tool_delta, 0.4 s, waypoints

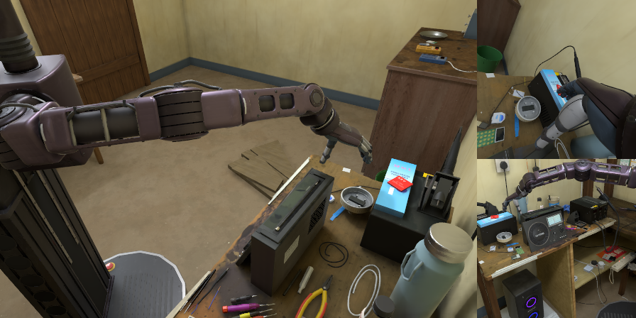R 242 453 593, 10 100 0, 99 -10 2, 81, tips 12 -11 103, 18 89 104, 4 89 105, -11 90 102, -24 88 85. Camera 1422, -2 60 80, 100 4 0

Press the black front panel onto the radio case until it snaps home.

R502498511t500500501i500500500m500499499r500500500l500500500
